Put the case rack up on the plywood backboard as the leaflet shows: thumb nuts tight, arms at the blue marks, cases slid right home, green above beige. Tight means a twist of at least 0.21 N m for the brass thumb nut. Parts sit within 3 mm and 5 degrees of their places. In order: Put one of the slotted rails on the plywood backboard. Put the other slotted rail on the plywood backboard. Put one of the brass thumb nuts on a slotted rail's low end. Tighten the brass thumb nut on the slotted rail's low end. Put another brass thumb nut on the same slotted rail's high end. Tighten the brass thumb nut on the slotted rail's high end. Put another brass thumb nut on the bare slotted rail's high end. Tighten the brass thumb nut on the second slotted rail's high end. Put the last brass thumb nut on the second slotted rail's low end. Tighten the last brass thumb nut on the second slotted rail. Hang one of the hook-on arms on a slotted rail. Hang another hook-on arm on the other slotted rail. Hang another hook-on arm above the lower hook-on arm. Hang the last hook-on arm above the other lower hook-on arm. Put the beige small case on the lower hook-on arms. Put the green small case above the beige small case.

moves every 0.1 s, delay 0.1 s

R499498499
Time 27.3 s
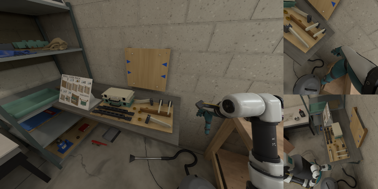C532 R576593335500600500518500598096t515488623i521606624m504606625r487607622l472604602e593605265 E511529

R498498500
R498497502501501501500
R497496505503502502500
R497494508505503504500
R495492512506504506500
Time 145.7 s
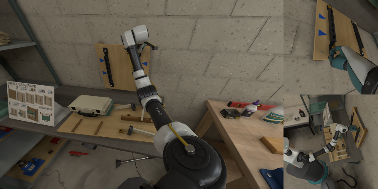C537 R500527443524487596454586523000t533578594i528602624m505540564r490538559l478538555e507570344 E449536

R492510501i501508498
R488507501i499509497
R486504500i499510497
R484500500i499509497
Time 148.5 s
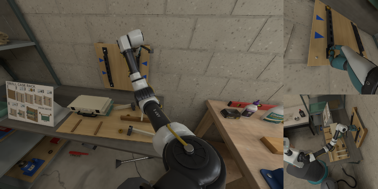C537 R494531444524488596455587522000t533578594i532614619m505540564r490538559l478538555e502571342 E449536

R501486497
R505488498i499497501
R507491498i499495502
R509492497i500493503
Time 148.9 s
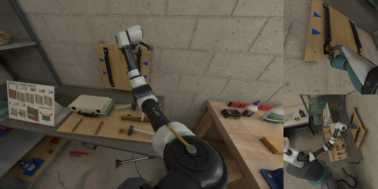C537 R493527444524488596454586523000t533578594i525616618m505540564r490538559l478538555e501568343 E449536

R511493496
R513496496
R514500497i504495502
R513505497i507495503
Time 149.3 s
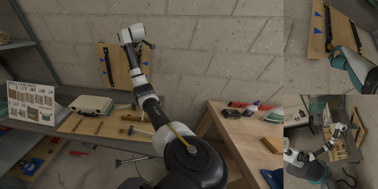C537 R496524443524488596453585523000t533578594i521612620m505540564r490538559l478538555e503567343 E449536

R512508498i509496502
R508512499i510500501
R502513500i507505499
R495512500i507507498
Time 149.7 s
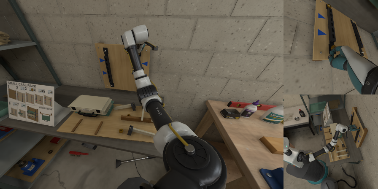C537 R500527443524487596453585523000t533578594i526601624m505540564r490538559l478538555e507570344 E449536

R491510499i505508497
R489507499i504509496
R487504500i503509496
R486501500i500507497
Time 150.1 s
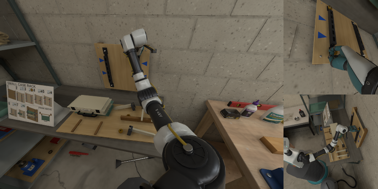C537 R498530443525487596454586523000t533578594i535604623m505540564r490538559l478538555e507573343 E449536

R486497499i497505498
R489493498i495502500
R491490498i493500501
R495491498i493499501
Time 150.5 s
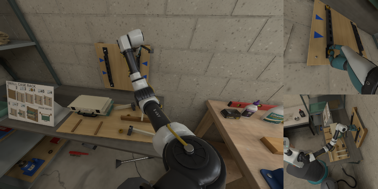C537 R494531443524488596455586522000t533578594i537615619m505540564r490538559l478538555e503571342 E449536

Ri494496502
Ri494495502
R502497498i494493503
Ri495492504
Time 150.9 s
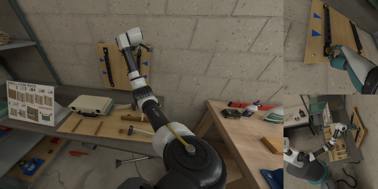C537 R493529444524488596454586522000t533578594i530616618m505540564r490538559l478538555e502570342 E449536

Ri497491504
R501494497i498493503
R501490498i499492503
R503488498i499492503
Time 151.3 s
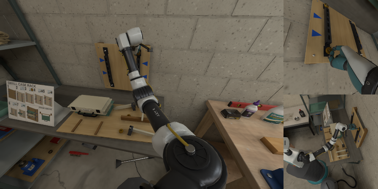C537 R493529444524488596454586522000t533578594i525613620m505540564r490538559l478538555e502570342 E449536

R506488497i502491503
R509491496
R511494497i504494501
R511498497i505497501
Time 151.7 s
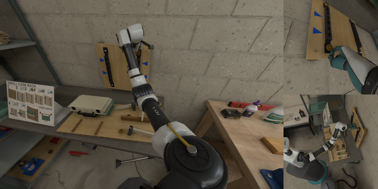C537 R495525443524487596453585523000t533578594i524607622m505540564r490538559l478538555e502567343 E449536

R511501497i505499500
R509505497i504500500
R507508497i503501500
R504509498i502502499
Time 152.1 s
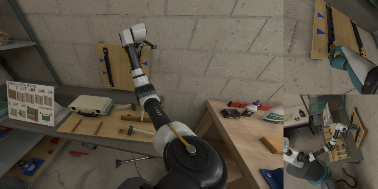C537 R498525443524488596453585523000t533578594i528601624m505540564r490538559l478538555e505568344 E449536

R501510498i502506498
R497509499i502509497
R494509500
R490508501i500509498
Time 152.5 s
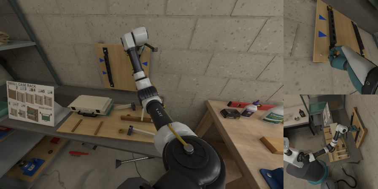C537 R500529443524487596454586523000t533578594i530599624m505540564r490538559l478538555e507572344 E449536

R487506501i500510497
R485502500i499511497
R484497500i497511496
R486493500i495507498
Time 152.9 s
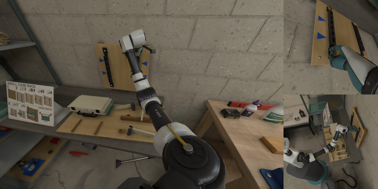C537 R497531443525488596455586522000t533578594i535610621m505540564r490538559l478538555e505573343 E449536

R490490499
R495487498i495502499
R500488498i496499500
R503488498i496498501
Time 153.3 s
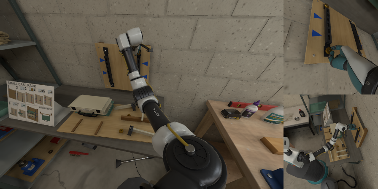C537 R493529444524488596454586522000t533578594i530618618m505540564r490538559l478538555e502570342 E449536

R505490497
R508491497i499496502
R510492496i500493503
R512495496i503491504
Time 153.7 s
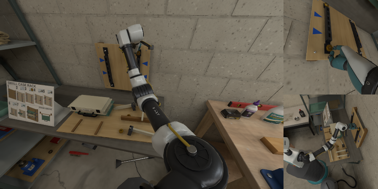C537 R494526443524488596453586522000t533578594i524620617m505540564r490538559l478538555e501567343 E449536

R514498496i506492504
R514503496i507491504
R514507497i510490504
R513509497i512489504
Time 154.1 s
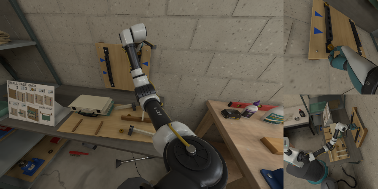C537 R497525443523487596452584523000t533578594i519615619m505540564r490538559l478538555e506568344 E449536

R511511498i514490504
R509512499i516491503
R508513500i518493502
R505513501i519495501
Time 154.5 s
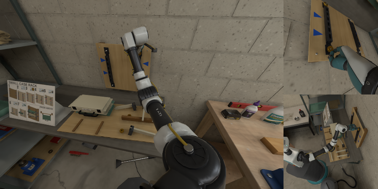C537 R498527443523487596449583523000t533578594i516606622m505540564r490538559l478538555e510572344 E449536

R503512502i521496501
R501509503i522497500
R499506503i523498500
R499502503i524505498
